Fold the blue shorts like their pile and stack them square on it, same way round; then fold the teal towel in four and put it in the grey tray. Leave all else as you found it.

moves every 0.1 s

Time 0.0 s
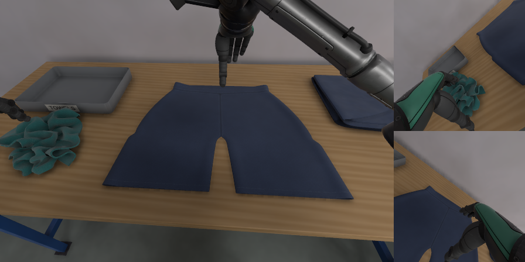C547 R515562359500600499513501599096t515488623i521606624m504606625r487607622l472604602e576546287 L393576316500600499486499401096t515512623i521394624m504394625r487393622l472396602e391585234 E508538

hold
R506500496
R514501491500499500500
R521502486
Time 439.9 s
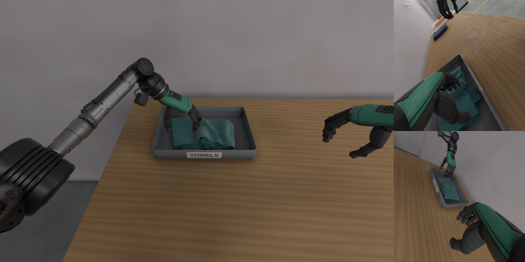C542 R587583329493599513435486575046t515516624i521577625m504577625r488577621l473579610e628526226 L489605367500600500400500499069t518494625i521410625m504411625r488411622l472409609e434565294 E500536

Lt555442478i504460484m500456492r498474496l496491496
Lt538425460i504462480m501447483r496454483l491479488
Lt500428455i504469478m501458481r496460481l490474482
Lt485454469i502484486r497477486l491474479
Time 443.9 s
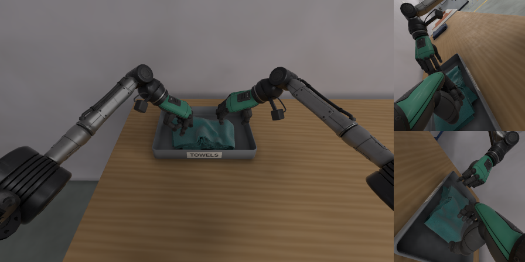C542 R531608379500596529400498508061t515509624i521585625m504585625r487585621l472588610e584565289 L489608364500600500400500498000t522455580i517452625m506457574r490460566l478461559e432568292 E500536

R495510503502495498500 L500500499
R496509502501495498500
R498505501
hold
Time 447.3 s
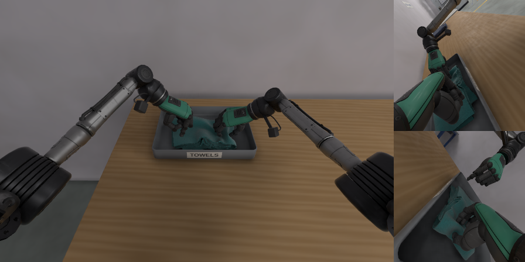C542 R527623380486595528401486498027t515529623i521570624m504572625r488571622l472573609e575569290 L489608364500600500400500498000t522455580i517452625m506457574r490460566l478461559e431568292 E500536

Rt499490502r500503500
hold
R499500500t500503500i500499500m500499500r500496500l500495500
Rt501509498i500497499m500498499r500494500l500494500
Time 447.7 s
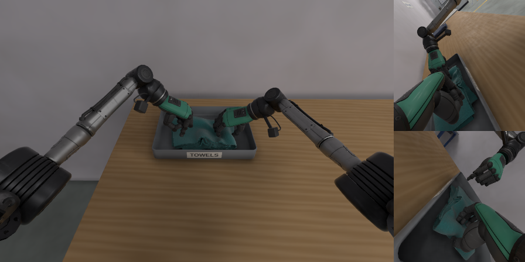C542 R527623380486595528401486498039t515520625i521573625m504574626r488573622l472575609e575569290 L489608364500600500400500498000t522455580i517452625m506457574r490460566l478461559e431568292 E500536

Rt501513498i500495499m500497499
Rt501508498r500497500l500497500
Rt501510498i500495499m500497499
Rt501513497i500492499m500495499r500498500l500498500
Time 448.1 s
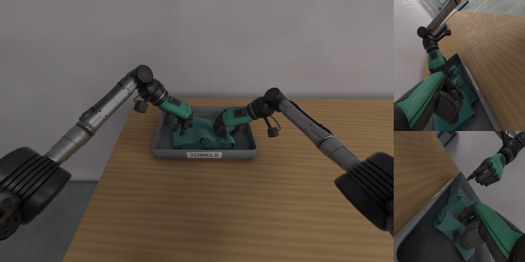C542 R527623380486595528401486498021t516534622i521568624m504570624r488568622l472570609e575569290 L489608364500600500400500498000t522455580i517452625m506457574r490460566l478461559e431568292 E500536

Rt501513496i500492498m500495499
Rt501511497i500492499m500495500r500497500l500497500
R499500500t501508497i500493498m500496499r500497500l500497500
Rt501508498i500493499m500496500r500497500l500497500
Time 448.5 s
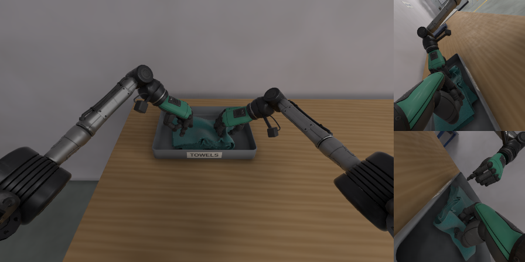C542 R527623380486595528401486498009t516541621i521564624m504565624r488565622l472567609e574569290 L489608364500600500400500498000t522455580i517452625m506457574r490460566l478461559e431568292 E500536

Rt501509497i499492498m500496499r500497500l500497500
R500500499
Rt501509497i499491498m500496499r500497500l500497500
R500500500
Rt501510497i500491498
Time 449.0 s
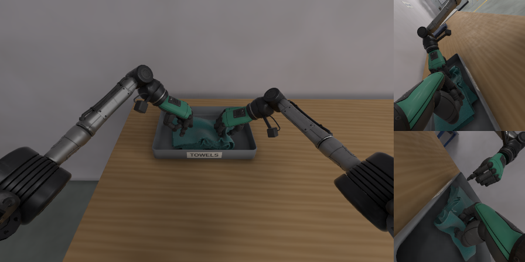C542 R527623380486595528401486498007t516541621i520563624m504563624r488561622l472563609e574569290 L489608364500600500400500498000t522455580i517452625m506457574r490460566l478461559e431568292 E500536

Rt501511496m501496499r500498500l500499500
R499500500i500491497l500499500
Ri500490497r500498500l500498500
Rt501512495m500496499
hold
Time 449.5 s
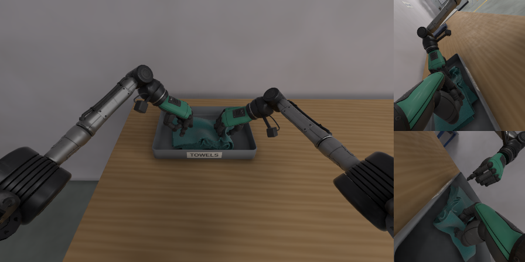C542 R527623380486595528401486498006t516541622i521562625m504562624r487559622l472560609e574569290 L489608364500600500400500498000t522455580i517452625m506457574r490460566l478461559e431568292 E500536

hold
Rr500498499
Ri500490497
Rm500495498
hold
Rm500495499
hold
R499498500i499489497l501499500
R499496500t501513495
R500494500r500498500
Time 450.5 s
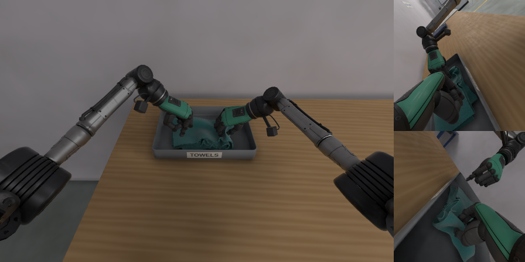C542 R526622380486595528401487498006t516541622i521562625m504561625r487559622l473560609e574569290 L489608364500600500400500498000t522455580i517452625m506457574r490460566l478461559e431568292 E500536

R500493500l500499500
R500492500t501514495m500495498
R500492500
R500492500i500489496
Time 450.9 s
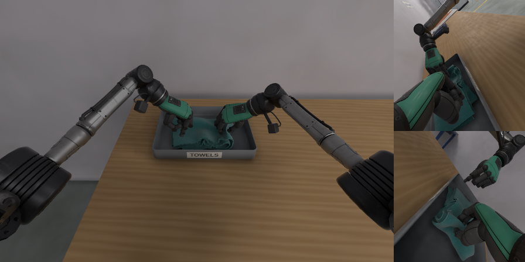C542 R526620380486595528401487498006t516541622i521562625m504561625r487558622l473559609e575569290 L489608364500600500400500498000t522455580i517452625m506457574r490460566l478461559e431568292 E500536

R500492500t501514494i500488496r500498500
R500491500l500499500
R500492500
R500492501
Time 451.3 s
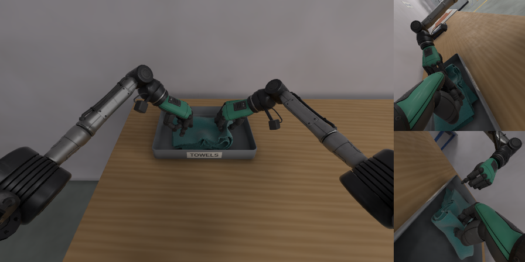C542 R526616381486595528401486498006t517541622i521562625m504561625r487557622l472558609e576568291 L489608364500600500400500498000t522455580i517452625m506457574r490460566l478461559e431568292 E500536

R500493501
R500494500
R500495499
hold
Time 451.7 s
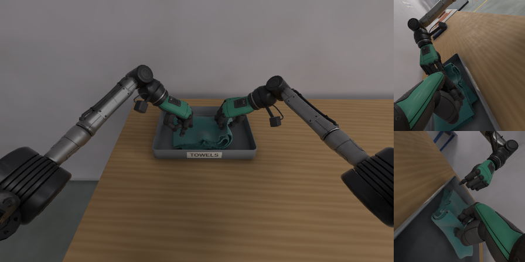C542 R526614381486595528401486498006t517541622i521562625m504561625r487557622l472558609e577567291 L489608364500600500400500498000t522455580i517452625m506457574r490460566l478461559e431568292 E500536

hold
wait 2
L501503499
L503506499
L504508499
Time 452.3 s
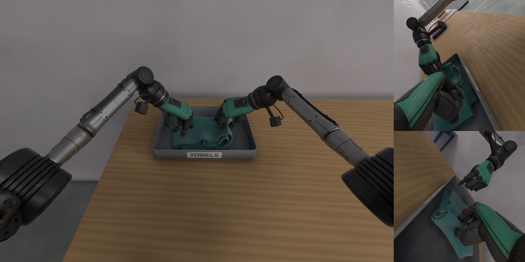C542 R526614381486595528401486498006t517541622i521562625m504561625r487557622l472558609e577567291 L489609364500600500400500498000t522455580i517452625m506457574r490460566l478461559e432569292 E500536

L504509499
L504511499
L504511499
L504511499
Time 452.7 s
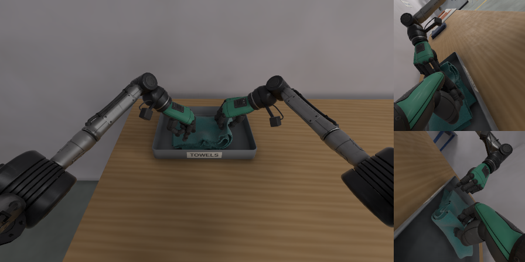C542 R526614381486595528401486498006t517541622i521562625m504561625r487557622l472558609e577567291 L491614364500600500400500498000t522455580i517452625m506457574r490460566l478461559e433570291 E500536

L504511499
L504511499
L504511499
L503510499
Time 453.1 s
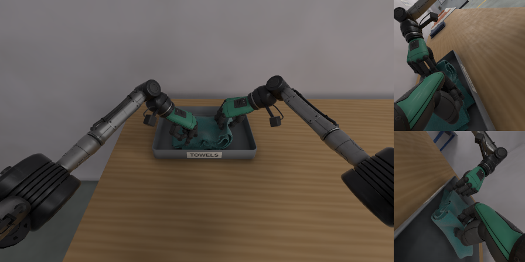C542 R526614381486595528401486498006t517541622i521562625m504561625r487557622l472558609e577567291 L493619364500600500400500498000t522455580i517452625m506457574r490460566l478461559e435571291 E500536

L502508499
L501507500
L500507500
L500506500
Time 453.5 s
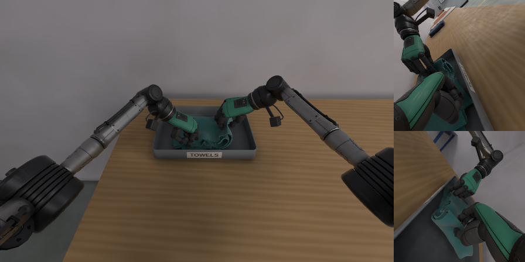C542 R526614381486595528401486498006t517541622i521562625m504561625r487557622l472558609e577567291 L493622364500600500400500498000t522455580i517452625m506457574r490460566l478461559e436572290 E500536

L500505500
L500505500
L500505499
L501505499
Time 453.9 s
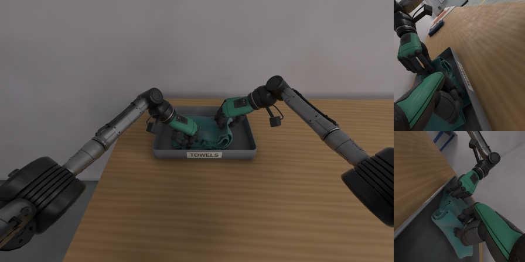C542 R526614381486595528401486498006t517541622i521562625m504561625r487557622l472558609e577567291 L493625363501600500400501498000t522455580i517452625m506457574r490460566l478461559e437573290 E500536

L500504500
L500503500
L500502500
L500502500500500501500
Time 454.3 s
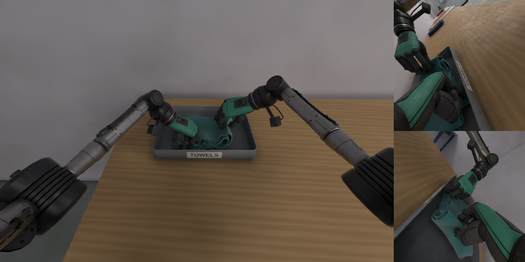C542 R526614381486595528401486498006t517541622i521562625m504561625r487557622l472558609e577567291 L494626363501600500400501498000t522455580i517453624m506457574r490460566l478461559e437573290 E500536

Li500499500
hold
hold
Li500500501
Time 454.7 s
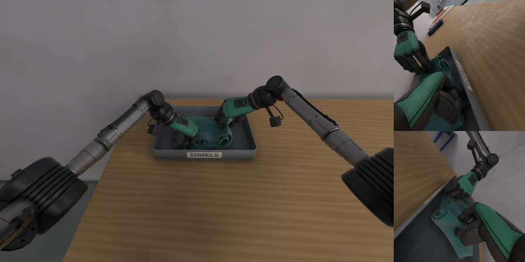C542 R526614381486595528401486498006t517541622i521562625m504561625r487557622l472558609e577567291 L494626364500600500400500498000t522455580i517453624m506457574r490460566l478461559e438573290 E500536

L498501500i500499501
L497501500i500499500
L496501501
L496501501
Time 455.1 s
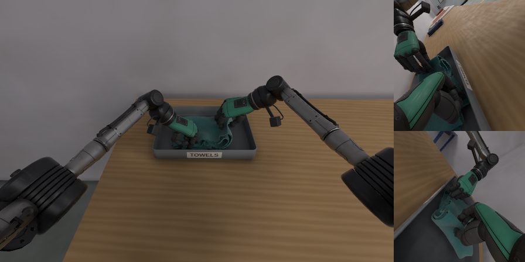C542 R526614381486595528401486498006t517541622i521562625m504561625r487557622l472558609e577567291 L493626364500600500400500498000t522455580i518453624m506457574r490460566l478461559e437573290 E500536

L495501501i500501500
L495501501i500502500
L494501501
L494501501i500499500
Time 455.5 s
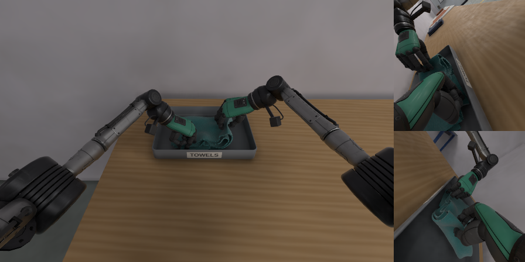C542 R526614381486595528401486498006t517541622i521562625m504561625r487557622l472558609e577567291 L491626364500600500400500498000t522455580i517453624m506457574r490460566l478461559e437573290 E500536

L494501501
L494501501
L494501501i499497500
L494501502
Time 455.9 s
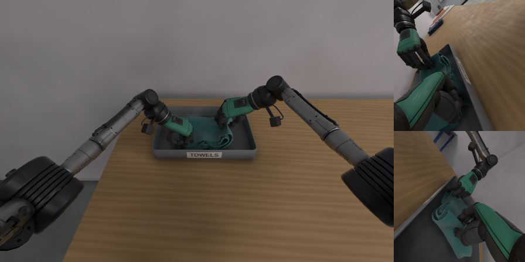C542 R526614381486595528401486498006t517541622i521562625m504561625r487557622l472558609e577567291 L489626365500600500400500498000t521456580i518454624m506457574r490460566l478461559e436572290 E500536

L494501502
L494501501
L494501501i499496501
L495501501
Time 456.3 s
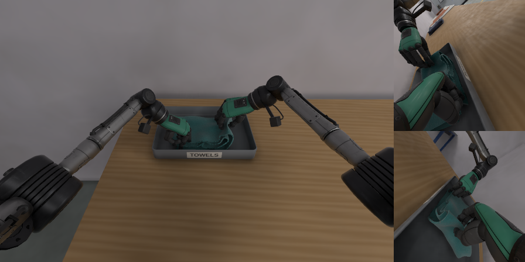C542 R526614381486595528401486498006t517541622i521562625m504561625r487557622l472558609e577567291 L487627365500600500400500498000t521456580i517454624m506457574r490460566l478461559e435572291 E500536

L495501501i499496501
L495501500i499495501
L495501500500500500500
L496501501i499495501
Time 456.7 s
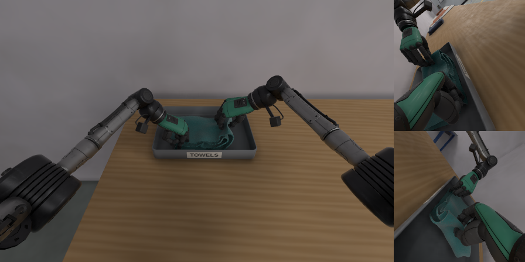C542 R526614381486595528401486498006t517541622i521562625m504561625r487557622l472558609e577567291 L485626366500600500400500498000t521456580i517453624m506457574r490460566l478461559e435572291 E500536

L497501501i499495501
L498501500i499495501
Li499495501
Li499495501
hold
R501500500
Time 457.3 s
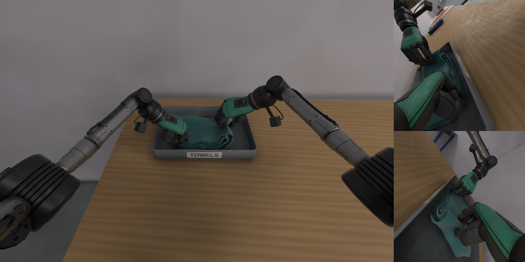C542 R526614381486595528401486498006t517541622i521562625m504561625r487557622l472558609e577567291 L484626366500600500400500498000t521456580i517451625m506457574r490460566l478461559e435572291 E500536

R502500500 Li499495501
R504500501500499501500
R504500501
R503500500500499501500
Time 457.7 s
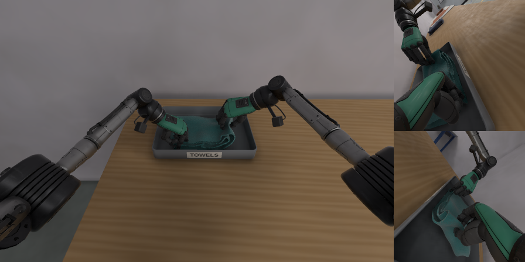C542 R528614381485595527401486497006t517541622i521562625m504561625r487557622l472558609e576567291 L484626366500600500400500498000t521456580i517451625m506457574r490460566l478461559e435572291 E500536

R504501500499499501500
R505502501499499502500
R505501501500498502500
R505502500500498501500
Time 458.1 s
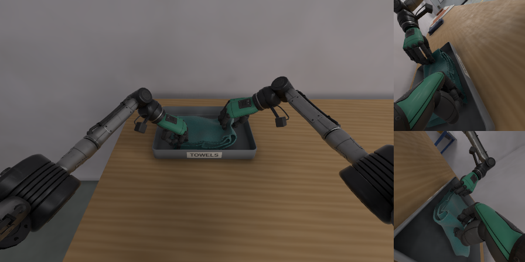C542 R529615381482595526402483495006t517541622i521562625m504561625r487557622l472558609e576566292 L484626366500600500400500498000t521456580i517451625m506457574r490460566l478461559e435572291 E500536

R504503500500498501500
R504503501500498502500
R504503501499499502500
R504503501499499502500
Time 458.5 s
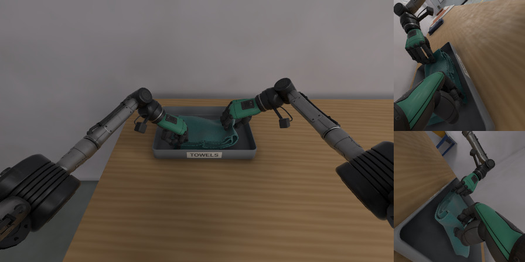C542 R531616381480594526402481493006t517541622i521562625m504561625r487557622l472558609e574565293 L484626366500600500400500498000t521456580i517451625m506457574r490460566l478461559e435572291 E500536

R504504500
R503505500500498501500
R503505501500498501500
R503504501500499501500
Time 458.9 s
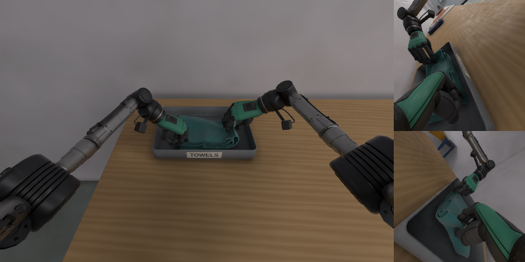C542 R533618382477594525403479490006t517541622i521562625m504561625r487557622l472558609e571563294 L484626366500600500400500498000t521456580i517451625m506457574r490460566l478461559e435572291 E500536

R502504500500499501500
R502504501500499501500
R502503501499499501500
R501502500e483484507
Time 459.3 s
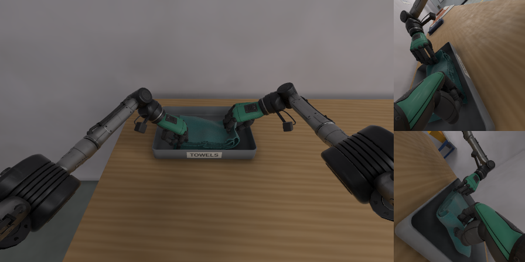C542 R534620382475594524403477489006t517541622i521562625m504561625r487557622l472558609e565559297 L484626366500600500400500498000t521456580i517451625m506457574r490460566l478461559e435572291 E500536

Re493493503
R500500500 Li499495501
R500500500500500500500
hold
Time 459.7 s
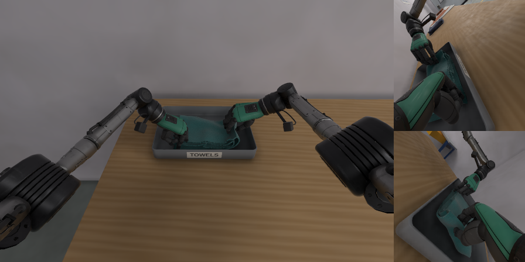C542 R533620381475594524403477489005t517541622i521562625m504561625r487557622l472558609e564557298 L484626366500600500400500498000t521456580i517451625m506457574r490460566l478461559e435572291 E500536

hold
R501500501501501498500t501518492i499485495m501493497e511510495
R500501500501502496500t503531483i499478491m501490496e522519490
R499501499501503495500t504534480i498476490m501488495 Li499495501
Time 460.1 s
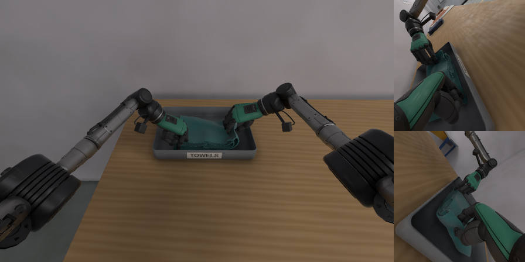C542 R534620382479595525402481491004t518542622i523562625m504560625r487557622l472558609e568561296 L484627366500600500400500498000t521456580i517451625m506457574r490460566l478461559e435572291 E500536

R498502499501503494500
R498501500501503494500t504532481
R498501500501503494500t505530483i505478492m500489496r500498499l500499500
R498501499501503494500t505527485i505479492m501490496
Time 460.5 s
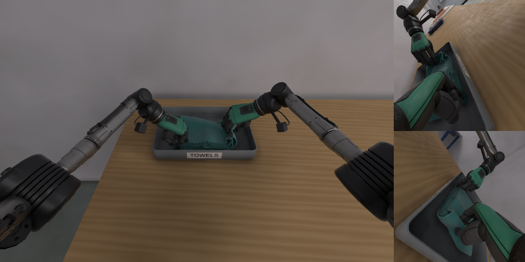C542 R533621382489596527401490495004t516542622i520562625m504560625r487556622l472557609e574566293 L484627366500600500400500498000t521456580i517451625m506457574r490460566l478461559e435572291 E500536

R499501500501502495500t504526487i503480493
R499500500500502497500t500519491i499484494m501493497r500499500l500501500
R499499500500501498500t498503498i498493498m500498499r500503500l500505500
R500499500500501498500t497492502i499499500m499502500r500506500l500507500
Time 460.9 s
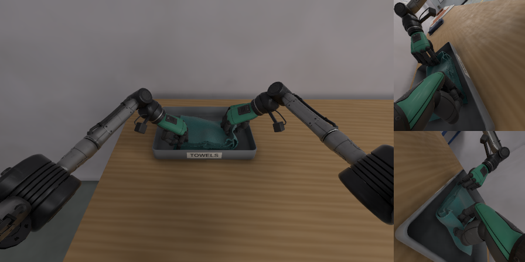C542 R533621382494596527400495497006t517540623i521562626m505560625r487558622l472560609e576566292 L484627366500600500400500498000t521456580i517451625m506457574r490460566l478461559e435572291 E500536

R500499500501501498500t497491502
R500499500501501497500t497489502i500502500m499505500r501506500l500505500
R501500500500501497500m500502500r500502500l500502500
R500499500500501498500t499493500i500505500m500505500r500505500l500505500
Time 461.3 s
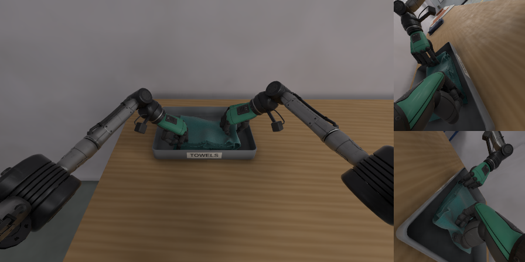C542 R533621382498596528400498498019t515529625i521563626m504564625r488563622l472565609e577566291 L484627366500600500400500498000t521456580i517451625m506457574r490460566l478461559e435572291 E500536

R499499500500501498500t500499500i500502500m500501500r500502500l500502500
R500499500500501498500t501497499i500505500m500505500r500505500l500506500
R500499500501501498500t501500500i500502500m500502500r500502500l500502500
R500499499501501498500t500496500i500505500m500506500r500506500l500506500
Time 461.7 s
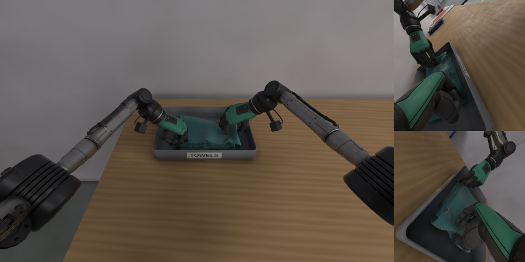C542 R533621382501596529400501500027t515526624i521567626m504567625r487568622l472570609e577567291 L484627366500600500400500498000t521456580i517451625m506457574r490460566l478461559e435572291 E500536

R500500499500501498500t500498500i500502500m500502500r500502500l500502500
R500500500500501498500t500494500i500506500m500505500r500506500l500506500 Li499494501
R500499500500501498500t500498500i500501500m500501500r500501500l500501500
R500499500500501497500t500494500i500506500m500506500r500506500l500506500
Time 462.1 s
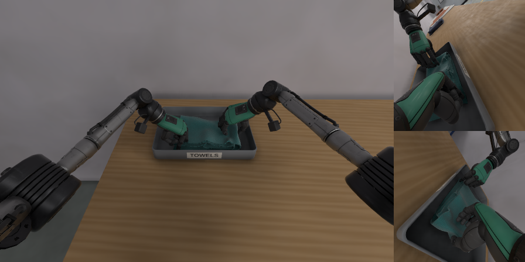C542 R533621381505596529400505502036t515522625i521572626m504572625r487573622l472575610e578567291 L484627366500600500400500498000t521456580i517451625m506457574r490460566l478461559e435572291 E500536

R500498500t500499500i500501500m500502500r500501500l500501500 Li499494501
R499496500501500498500t500495500i500505500m500505500r500505500l500505500 Li499493501
R500494499t500499500i500501500m500501500r500501500l500501500
R500491498500501499500t500496500i500504500m500503500r500504500l500504500
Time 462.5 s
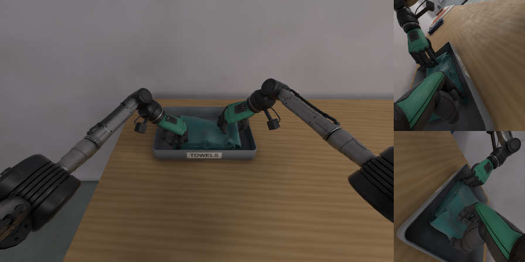C542 R534619381508595530400507502043t515518625i521576626m504576625r487576622l472579610e579566291 L484627366500600500400500498000t521456580i517451625m506457574r490460566l478461559e435572291 E500536

R500490498500502499500t500498500i500501500m500501500r500501500l500501500 Li499494501
R499488499500501498500t500496500i500503500m500503500r500503500l500503500
R500488499500501498500t500498500
R500487499500501498500t500497500i500504500m500503500r500504500l500503500e507493501
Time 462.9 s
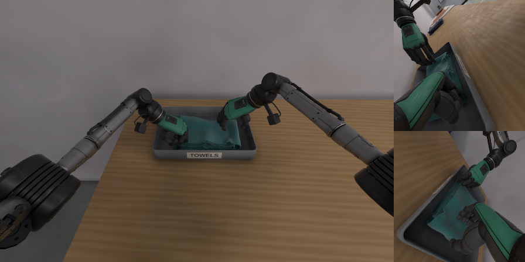C542 R534614381511595530401510504049t514515625i521579626m504579625r487579622l472581610e581565290 L484627366500600500400500498000t521456580i517451625m506457574r490460566l478461559e435571291 E500536

R500488498501501498500i500502500r500502500e507493501 Li499494501
R499488499t501497500i500503500m500503500r500503500l501503500 Li499493501
R499489499500501499500
R499491499500501499500t500498500i500502500m500502500r500502500l500502500
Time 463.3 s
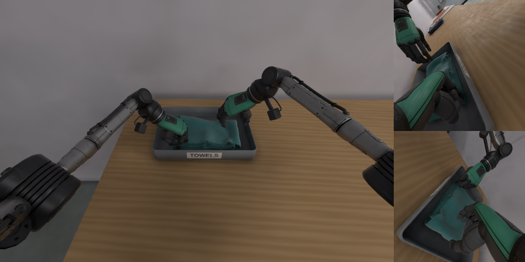C542 R533609380513594530401512506055t515512625i521582626m504582625r487582622l473585610e583562291 L484627366500600500400500498000t521456580i517450625m506457574r490460566l478461559e435572291 E500536

R500492499500501499500
Rt500499500
hold
hold
L500498500
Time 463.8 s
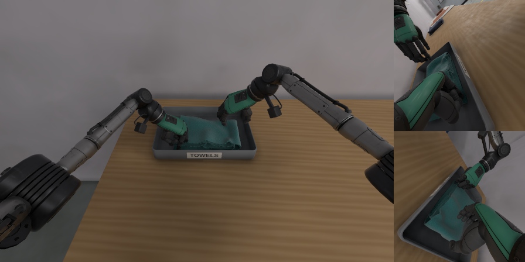C542 R533607380514594530401513506056t515511625i521582626m504582625r487583622l472585610e584562291 L484627366500600500400500498000t521456580i517450625m506457574r490460566l478461559e435572291 E500536

L500493500
L500489500
R500499500 L501486501i500499500
L501485501i500503499
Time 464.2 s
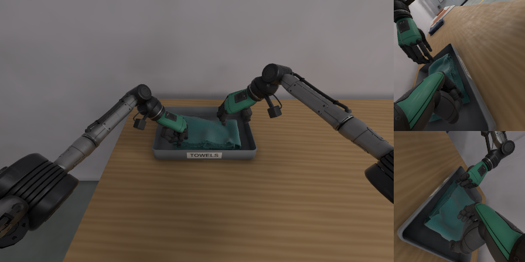C542 R533607380514594530401513506056t515511625i521582626m504582625r487583622l472585610e584562290 L484623366500600500400500498000t522456580i517448626m506457574r490460566l478461559e434571291 E500536

L501484502
L501484503
L502484504
L503484504
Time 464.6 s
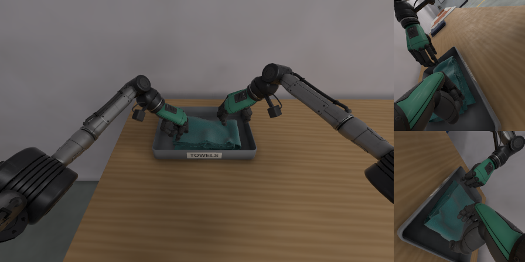C542 R533607380514594530401513506056t515511625i521582626m504582625r487583622l472585610e584562291 L485616368500600500400500498000t521456580i517453624m506457574r490460566l478461559e434568292 E500536

L503484505
L502486506
L502486507
L503487507
